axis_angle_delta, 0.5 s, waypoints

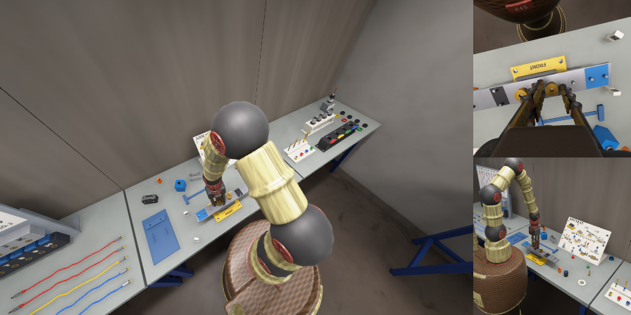R 397 35 965, -1 0 -100, 17 99 0, 37. Base. Camera 39 150 1822, 52 -35 -78, -55 -84 0

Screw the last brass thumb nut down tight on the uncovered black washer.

position: -0.1 0.0 0.0; rotation: -0.06 0.00 1.00 0.9; gripper: 2.2
base: 0.0 0.0 0.0
